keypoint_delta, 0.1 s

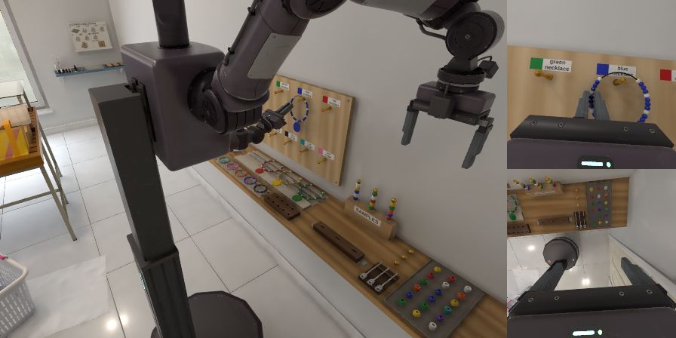R 355 271 517, 0 100 0, 57 0 -82, 110. L 150 432 1265, 75 -43 51, 57 0 -82, 9. Base. Camera 793, -1 51 86, 100 2 0

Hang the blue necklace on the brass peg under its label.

R499500499500500501500500501 L503513501509500487490500515 B500500500
